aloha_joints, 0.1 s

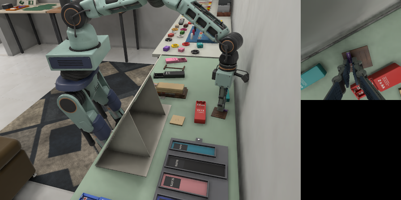R joints 1 74 -32 56 37 59 -9, 660 -171 27, 0 1 -100, -39 -92 -1, 9. Torso joints 417. Base. Camera 472 -951 588, -13 82 -56, 99 11 -6
[0.023, 1.285, -0.551, 0.977, 0.639, 1.031, -0.156, 0.06, 0.417, 0.000, 0.000, 0.000]

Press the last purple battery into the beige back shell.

[0.023, 1.285, -0.551, 0.977, 0.639, 1.030, -0.156, 0.04, 0.417, 0.000, 0.000, 0.000]
